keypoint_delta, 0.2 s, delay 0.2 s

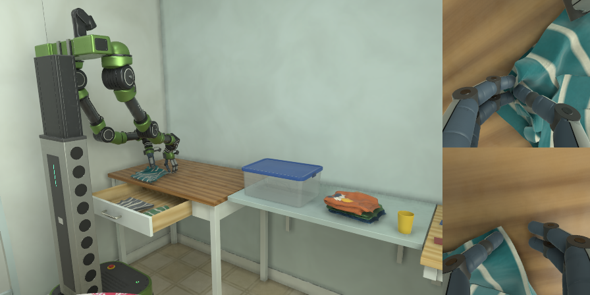R -364 601 2186, 11 99 1, 75 -7 -66, 32, tips 0 -26 146, 12 24 146, -12 23 146. L -506 583 2240, 11 99 13, 24 10 -96, 0, tips 0 5 141, 12 -9 145, -12 -8 145. Base. Camera 1400, 0 20 98, 100 2 0

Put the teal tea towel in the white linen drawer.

R512502494506500496499500502t500500500i500500500m500500500 L515512494501500501501500501t500484491i500514493m500515493 B500500500
